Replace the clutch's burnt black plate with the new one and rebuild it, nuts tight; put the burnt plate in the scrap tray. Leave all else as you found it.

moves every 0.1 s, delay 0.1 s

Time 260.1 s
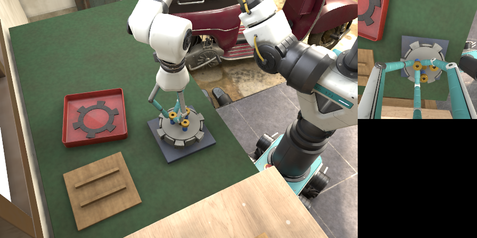C555 R498673375500600500600500490017t500485698i513507699m487507698e526577458

R501499500500575500500e495505502
R501499500500575500500e495505501
R501499500500575500500e503495496
R502499500500572500500t500511496i482491492m516491493
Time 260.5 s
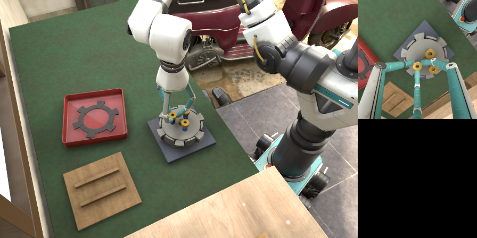C555 R498673375500600500555500416017t500485698i513508699m487508698e525578458

R502499500500552500500t500504499i494497498m505497498e511487491
R502498500500525500500t500499500i501500500m499500500e498501499
R501496500500488500500t500499500i501501500e482521511
R501494500500457500500e474531515
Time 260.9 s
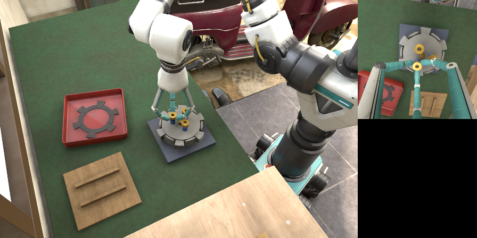C555 R498673375500600500508500400021t500483699i514508699m485508699e527576457

R501492500500437500500i500501500m501500500e472535515
R501491500500428500500t500497500i503501500m498502500
R501493500500426500500i503501500
R501496500500425500500t500497500i503501500
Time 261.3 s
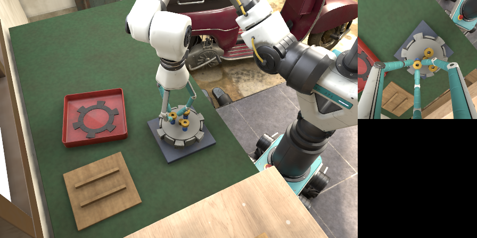C555 R498670375500600500576500436026t500480699i517510699m483510699e518587462

R501498500500425500500t500498500i502501500m498501500
R502499500500424500500
R502498500500424500500t500498501i501501501m499501501
R502499500500424501500m499501501
